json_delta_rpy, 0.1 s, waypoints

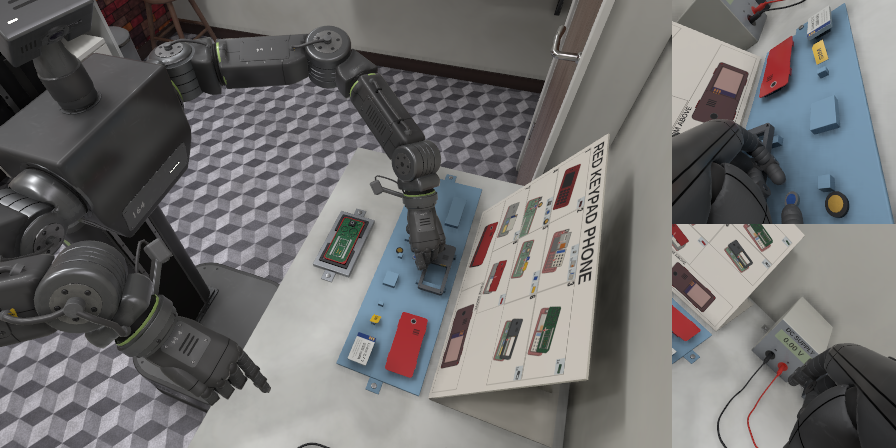R 475 -287 239, 0 0 -100, 100 0 0, 61, tips 13 -11 103, 13 89 104, 5 37 63, -9 34 56, -18 33 50. L 618 101 7, 0 0 -100, -50 86 0, 10, tips 14 -24 91, 15 -56 92, 5 -37 62, -8 -34 55, -17 -33 50. Camera 702 -399 760, -28 55 -78, 93 37 -7

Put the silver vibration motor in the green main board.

{"right": {"position": {"x": -0.1, "y": 0.1, "z": 0.1}, "rotation": {"roll": 0.0, "pitch": 0.0, "yaw": 0.1}, "thumb": {"thumb_x": -0.2, "thumb_y": 0.3, "thumb_z": 0.1}, "index": {"index_x": -0.1, "index_y": 0.2, "index_z": 0.4}, "middle": {"middle_x": 0.1, "middle_y": -0.5, "middle_z": 0.4}, "ring": {"ring_x": 0.1, "ring_y": 0.1, "ring_z": -0.4}, "little": {"little_x": 0.3, "little_y": 0.0, "little_z": -0.2}}, "left": {"position": {"x": 0.1, "y": 0.4, "z": -5.1}, "rotation": {"roll": 0.1, "pitch": -0.1, "yaw": 0.7}, "thumb": {"thumb_x": 0.1, "thumb_y": -0.1, "thumb_z": 0.0}, "index": {"index_x": 0.0, "index_y": -0.1, "index_z": 0.0}, "middle": {"middle_x": 0.0, "middle_y": -0.1, "middle_z": -0.7}, "little": {"little_x": 0.2, "little_y": 0.0, "little_z": 0.1}}}
